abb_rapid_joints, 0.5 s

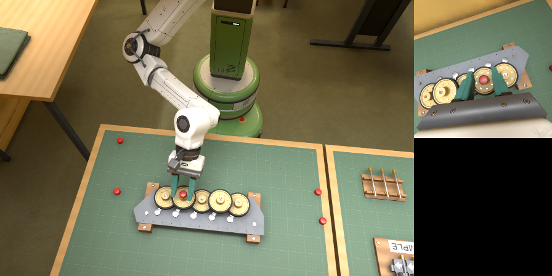R joints -115 -50 72 114 14 -73 -119, 871 -12 112, 62 -1 -79, -2 -100 0, 39. Torso joints 572. Base. Camera 1162 107 949, -50 -9 -86, -20 98 1
MoveAbsJ [-115.4,-49.5,71.7,114.3,13.7,-72.5,-119.2], vmax, fine, tool0;
g_MoveTo 38.8;
Set_torso [572.1];
Set_base [0.0,0.0,0.0];

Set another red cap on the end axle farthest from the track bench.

MoveAbsJ [-108.6,-51.4,73.6,115.4,15.8,-73.3,-119.5], vmax, fine, tool0;
